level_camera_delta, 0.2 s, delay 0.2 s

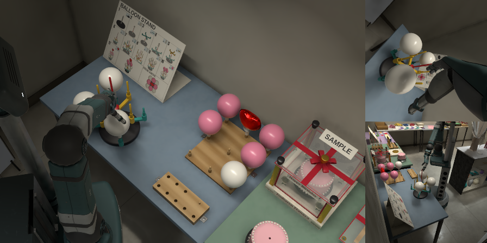R -231 1293 972, 39 90 17, -43 1 90, 96, tips 15 -12 123, 21 106 124, 4 106 125. Base. Camera 1597, 1 82 58, 100 -1 0

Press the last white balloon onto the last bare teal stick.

R587501464502519497499t500500500i500500500m500500500 B500500500
